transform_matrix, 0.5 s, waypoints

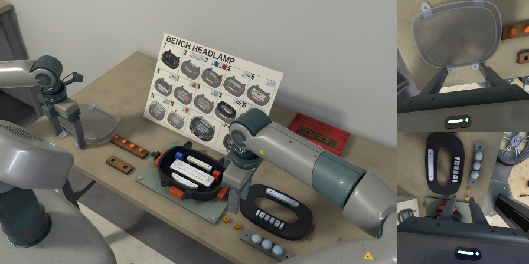R 464 -161 84, 0 1 -100, -99 -11 0, 41. L 365 430 15, 0 -1 -100, 10 -99 1, 98. Camera -15 -396 840, 57 44 -70, 62 -78 2
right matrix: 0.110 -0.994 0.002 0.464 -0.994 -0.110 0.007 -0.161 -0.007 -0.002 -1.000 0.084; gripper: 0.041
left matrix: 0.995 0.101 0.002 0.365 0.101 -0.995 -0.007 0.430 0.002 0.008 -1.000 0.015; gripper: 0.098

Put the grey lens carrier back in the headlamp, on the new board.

right matrix: 0.110 -0.994 -0.003 0.445 -0.994 -0.110 0.000 -0.268 -0.001 0.003 -1.000 0.057
left matrix: 0.995 0.101 0.006 0.365 0.101 -0.995 -0.006 0.430 0.005 0.006 -1.000 0.015; gripper: 0.087
